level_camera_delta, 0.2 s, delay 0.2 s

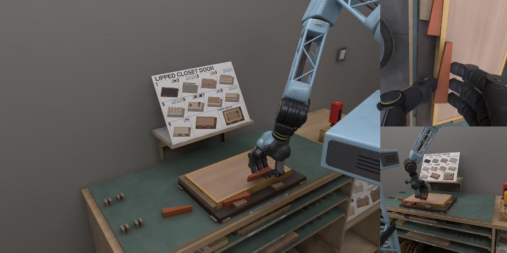R 250 628 1005, -20 93 30, -54 -35 76, 16, tips 0 -22 175, 30 18 178, 0 17 178, -30 17 178. Base. Camera 1610, -2 40 92, 100 5 0

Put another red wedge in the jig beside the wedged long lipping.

R577503547508503505485t500513495i500493498m500493497r500492497 B500500500
